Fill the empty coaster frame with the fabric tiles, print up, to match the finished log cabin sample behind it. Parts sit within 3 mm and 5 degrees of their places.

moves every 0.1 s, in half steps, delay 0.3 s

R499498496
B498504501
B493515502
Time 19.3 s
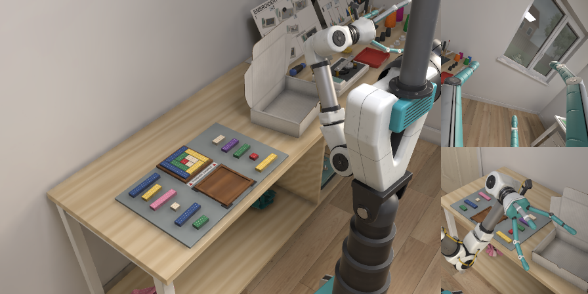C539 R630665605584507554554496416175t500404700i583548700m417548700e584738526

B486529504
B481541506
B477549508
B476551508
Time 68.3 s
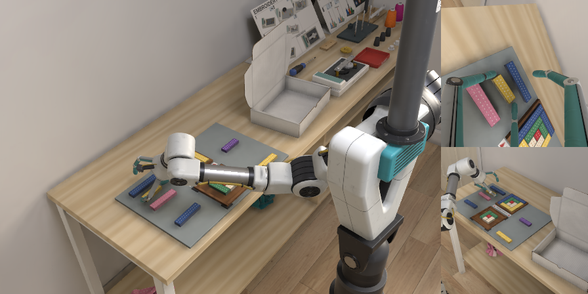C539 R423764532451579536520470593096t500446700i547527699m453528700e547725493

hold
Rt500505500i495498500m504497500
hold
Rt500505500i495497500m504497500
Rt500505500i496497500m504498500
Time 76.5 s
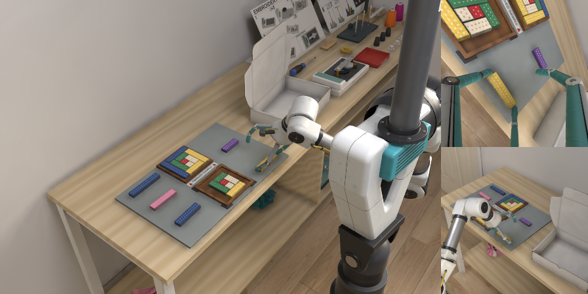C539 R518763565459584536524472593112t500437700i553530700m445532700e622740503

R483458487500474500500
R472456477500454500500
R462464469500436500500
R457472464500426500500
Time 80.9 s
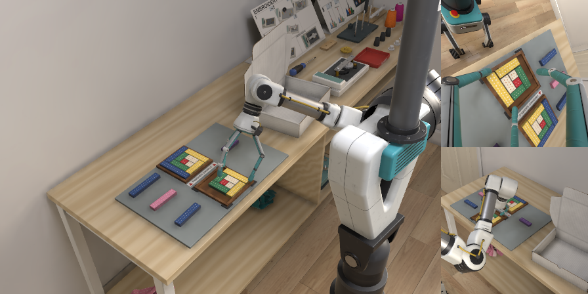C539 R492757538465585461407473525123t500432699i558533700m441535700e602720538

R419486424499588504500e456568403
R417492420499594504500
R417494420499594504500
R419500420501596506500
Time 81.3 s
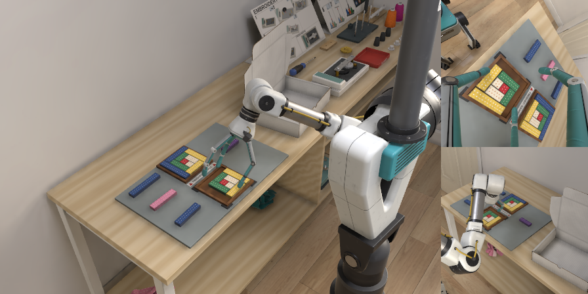C539 R481754530452585477424473559126t500431699i560534700m440535700e597730527

R421504419501594506500
R425510420503590505500
R432512427503584503500e409504375
R448518442503566503500
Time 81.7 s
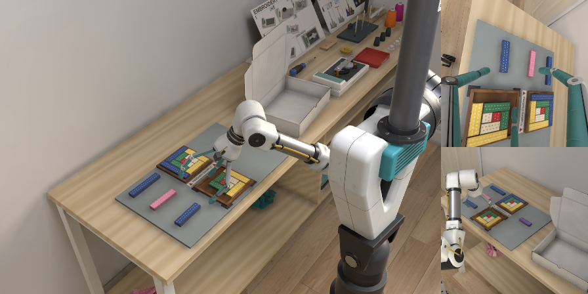C539 R467754520445583502462473588126t500431699i560534700m440535700e586737510

R465520461503544503500
R483516479502524502500
R494508491
hold
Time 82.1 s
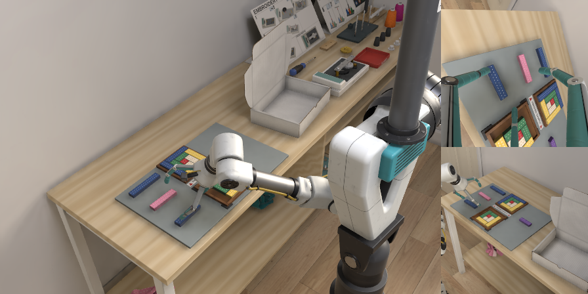C539 R455756509451582530511472595126t500431699i560534700m440535700e570739488

hold
hold
hold
hold
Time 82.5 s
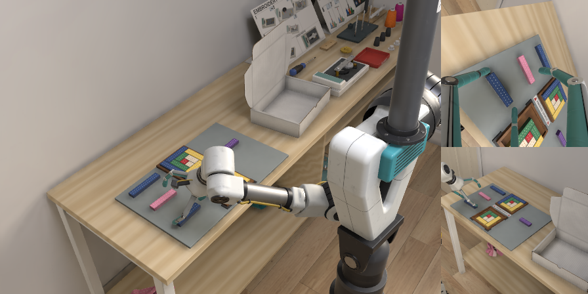C539 R453758507454582535521471593126t500431699i560534700m440535700e567739483

R500500498
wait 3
R502506500
R502512500
R500518500
R500516498
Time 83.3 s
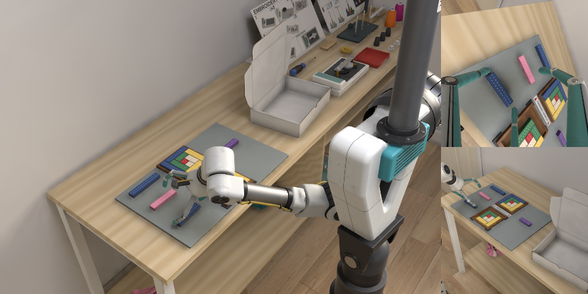C539 R453759507454582535521471593126t500431699i560534700m440535700e567739483

R500514498
R500508498
R500504498
hold
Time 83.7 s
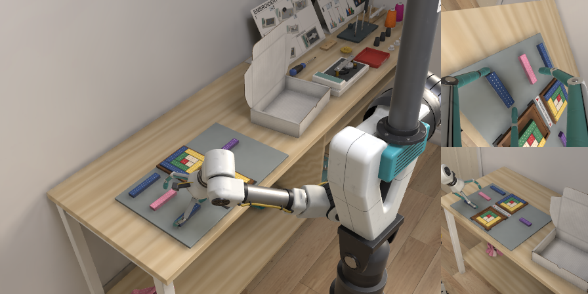C539 R453762507454582535521471593126t500431699i560534700m440535700e569740483

hold
hold
Rt500506500i496498500m504497500
Rm508495500
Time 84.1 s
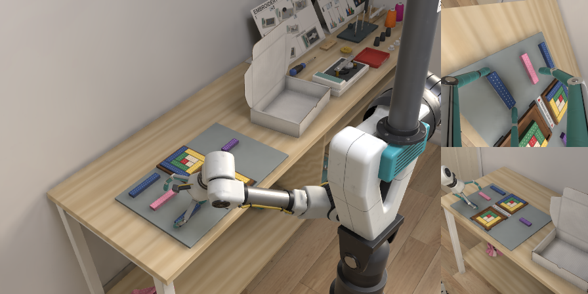C539 R453763507454582535521471593126t500431699i560534700m440535700e569740483

Rt500506500i496498500m504498500
Rt500505500i496497500m504498500
Rt500501500i496497500m499500500
Rt500502500i498499500m503497500
R499494496
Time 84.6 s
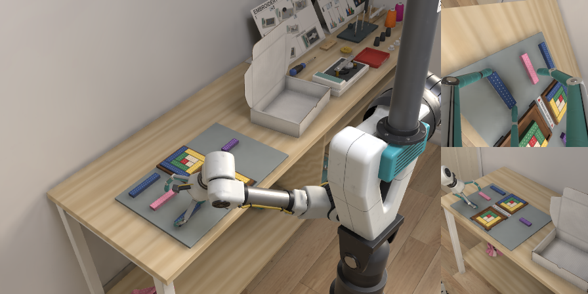C539 R453763507454582535521471593114t500437699i555532700m445532700e569740483

R499490496t500503500i499500500m505497500
R503478503m504497500
R509464514
R518454537e495496526
R530456563500502500500e507496539
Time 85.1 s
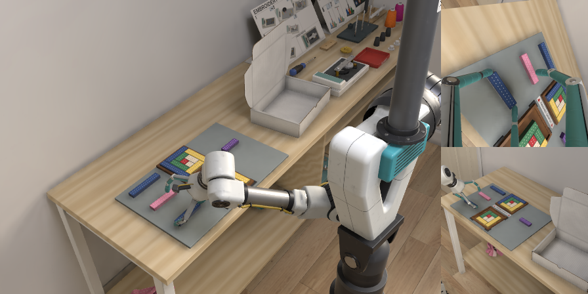C539 R453762507454582535521471593111t500437699i552530699m446532699e569740483

R540466585e517498549
R547476602500504500500e528500553
R553486607e535502554
R553494609e541500554
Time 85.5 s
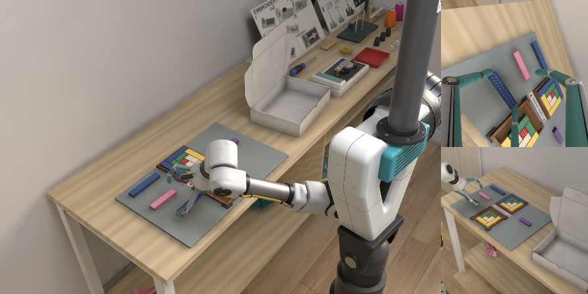C539 R457755515454581536521471593111t500437699i552530699m446532699e570739489

R551502608502502500500e542500552
R547506602502504500500e543498548
R542512585
R530516561
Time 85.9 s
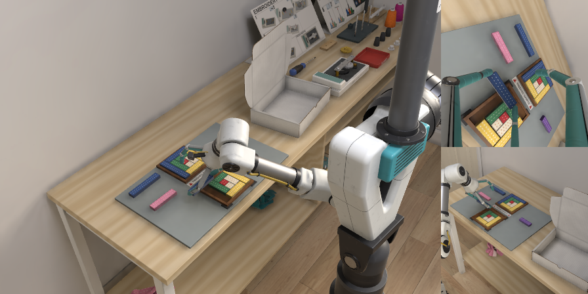C539 R466753534455582536522471593111t500437699i552530699m446533699e577739498

R518520535
R507522515
R503520503
R500516498
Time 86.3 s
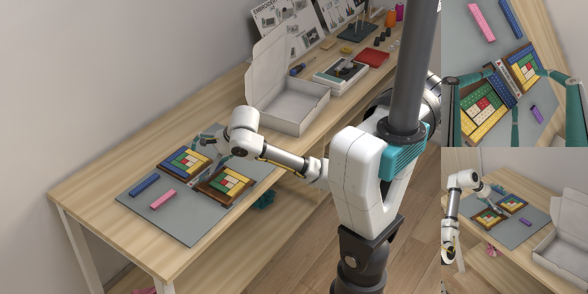C539 R473756549455581537524471593111t500437699i552530699m446533699e583739503

R500508498
hold
hold
hold
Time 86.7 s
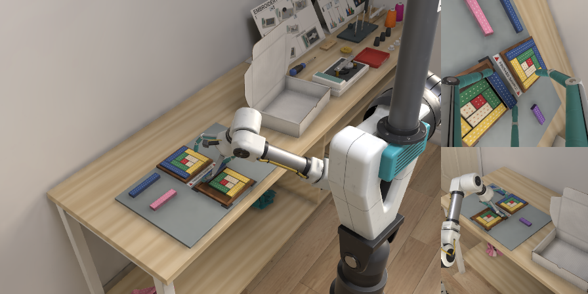C539 R473759550455582537524471593111t500437699i552530699m446532699e584740503

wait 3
R499496496
Rt500503500m502496500
hold
hold
R503500495498500498500
R503500493
R503502493498502498500
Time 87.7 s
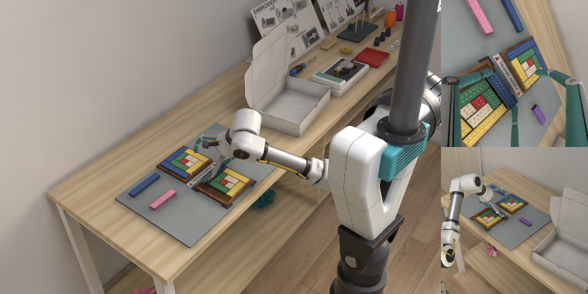C539 R473760550455581537524471593111t500438699i552530699m446532699e584740502

R503502493
R503504495
R503504497
hold
